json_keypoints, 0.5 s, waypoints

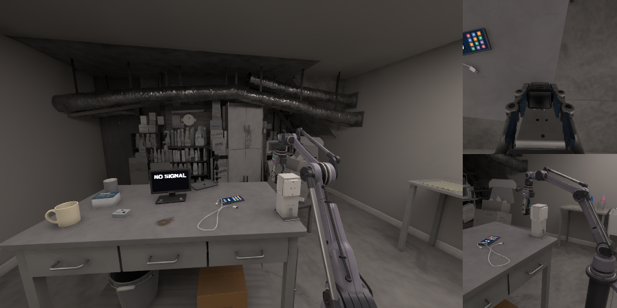R 335 -468 173, 9 -8 -99, -70 -71 0, 39. Camera 54 404 465, 57 -80 -17, -82 -58 0
{"arm": {"points": [324.8, -457.5, 291.9, 356.2, -446.7, 172.8, 314.8, -488.7, 172.7]}}

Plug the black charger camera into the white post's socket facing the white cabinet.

{"arm": {"points": [318.3, -462.9, 291.1, 346.0, -455.8, 172.0, 311.5, -490.9, 172.1]}}
